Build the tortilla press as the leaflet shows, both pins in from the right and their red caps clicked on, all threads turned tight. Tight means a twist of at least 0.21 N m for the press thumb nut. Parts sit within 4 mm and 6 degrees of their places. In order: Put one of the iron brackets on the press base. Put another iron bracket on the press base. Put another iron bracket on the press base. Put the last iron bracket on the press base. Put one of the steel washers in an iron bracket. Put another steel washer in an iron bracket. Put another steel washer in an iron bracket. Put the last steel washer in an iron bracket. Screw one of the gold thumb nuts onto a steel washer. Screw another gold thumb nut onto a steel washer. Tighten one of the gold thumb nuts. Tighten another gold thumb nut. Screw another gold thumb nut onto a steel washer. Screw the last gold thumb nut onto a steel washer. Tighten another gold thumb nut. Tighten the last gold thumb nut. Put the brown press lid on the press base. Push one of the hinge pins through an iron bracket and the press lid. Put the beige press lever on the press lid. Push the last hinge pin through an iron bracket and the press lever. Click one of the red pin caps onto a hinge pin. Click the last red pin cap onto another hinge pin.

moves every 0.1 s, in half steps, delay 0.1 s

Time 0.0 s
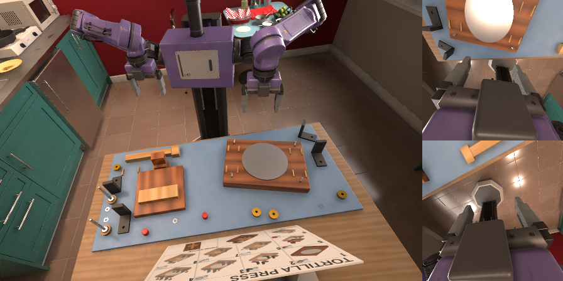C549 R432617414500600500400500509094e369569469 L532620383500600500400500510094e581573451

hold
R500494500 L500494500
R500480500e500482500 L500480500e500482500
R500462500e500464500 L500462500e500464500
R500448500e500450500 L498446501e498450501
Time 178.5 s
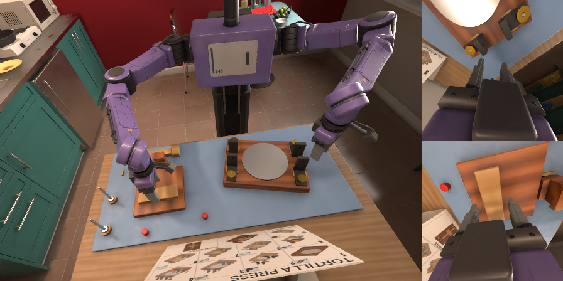C549 R439661332500600500486500599066e410601410 L577642350500600500576500565038e623577419

R500548500
R500534500
R501520502
hold
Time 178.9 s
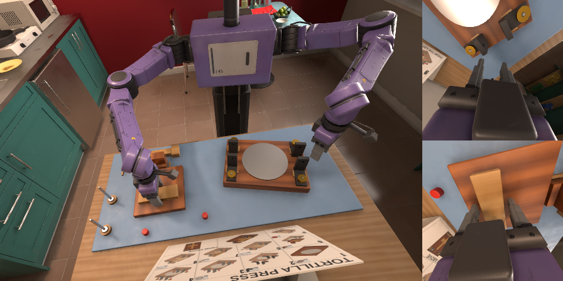C549 R439668332500600501486499599066e410604410 L577642350500600500576500565038e623577419

hold
R498500501
R498500501500500500460
R500500500500500500460
R500500500500500500460
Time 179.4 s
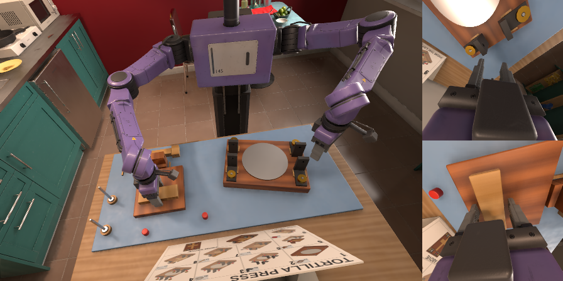C549 R439669332500600501486500599065e410604410 L577642350500600500576500565038e623577419

R500500500500500500490
R500500500500500500490
R500500500500500500490
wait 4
R503470501500510500500 L523496521
R508436503500520500500 L547490544
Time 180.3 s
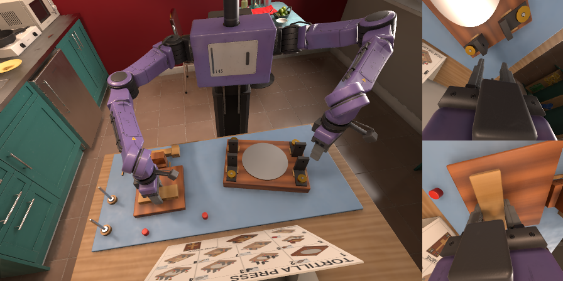C549 R439669332500600500486500599048e410604410 L577642350500600500576500565038e623577419

R527398509500538500500 L575484572
R553376520501552502500 L589480588e576530591
R580382529501560502500 L585482583
R599398535500560500500e522470485 L567488564
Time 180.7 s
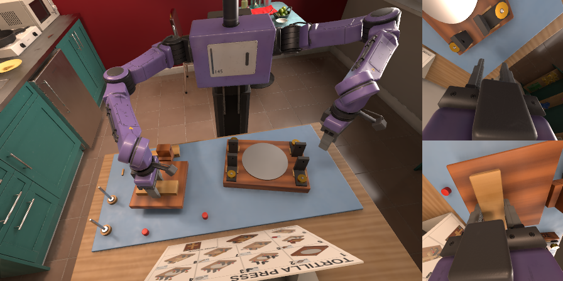C549 R445652334500600500514500599048e410595410 L590639363500600500576501565038e638582436

R611422537502558499500e530482482 L538494537
R613438538502558499500e535484480
R619450542502556499500e543484477
R624456545502556499500e550488474
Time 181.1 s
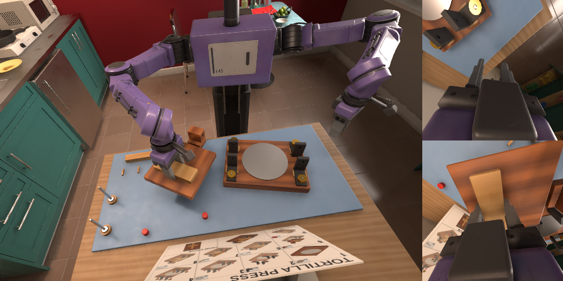C549 R465638340500600499551501586048e416593407 L597638369500600500576500565038e641584441

R631464546501554497500e559492471
R632470548501554497500
R631480546502556499500
R631484546502556499500
